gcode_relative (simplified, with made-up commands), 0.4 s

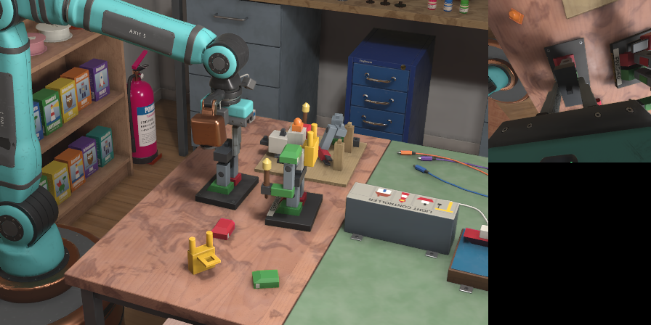R 607 -202 117, 0 0 -100, 91 -42 0, 33. Camera 607 -1789 937, 2 88 -48, 100 -3 0

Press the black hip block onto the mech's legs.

G91 G1 X0.0 Y0.3 Z-12.3 A0.0 B0.0 C0.0 S22.7
